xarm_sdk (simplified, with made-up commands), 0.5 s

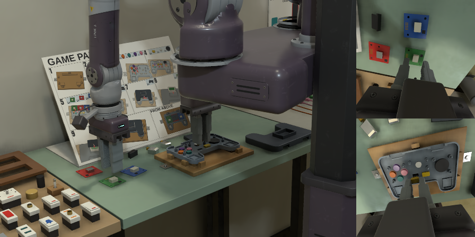R 277 -82 58, 0 0 -100, -23 -97 0, 17. L 366 154 48, 0 -1 -100, -99 14 -1, 28. Base. Camera -493 962 546, 60 -74 -32, -78 -62 -4
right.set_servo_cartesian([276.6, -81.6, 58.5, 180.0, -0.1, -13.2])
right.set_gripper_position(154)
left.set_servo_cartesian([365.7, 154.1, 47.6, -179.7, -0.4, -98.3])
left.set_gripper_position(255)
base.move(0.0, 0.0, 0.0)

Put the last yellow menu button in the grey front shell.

right.set_servo_cartesian([276.7, -81.5, 45.2, 179.9, 0.0, -12.7])
right.set_gripper_position(95)
left.set_servo_cartesian([365.4, 153.7, 20.4, -179.8, 0.1, -98.3])
base.move(0.1, 0.0, 0.0)
